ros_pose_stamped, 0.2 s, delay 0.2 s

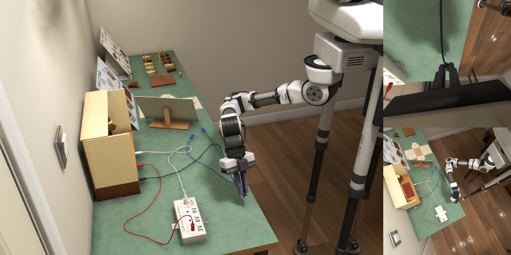R 569 224 883, -11 39 -91, -94 -33 -3, 10. Base. Camera 767 1101 1680, -4 -86 -52, -99 9 -7
pose: {position: {x: 0.5689, y: 0.2241, z: 0.8827}, orientation: {x: -0.798, y: 0.565, z: 0.162, w: 0.131}}
gripper: {position: 0.0105}
base: {forward: 0.0000, left: 0.0000, turn_left: 0.000}

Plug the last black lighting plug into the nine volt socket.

pose: {position: {x: 0.6139, y: 0.2416, z: 0.9193}, orientation: {x: -0.903, y: 0.427, z: 0.020, w: 0.047}}
gripper: {position: 0.0000}
base: {forward: -0.0001, left: 0.0000, turn_left: 0.000}
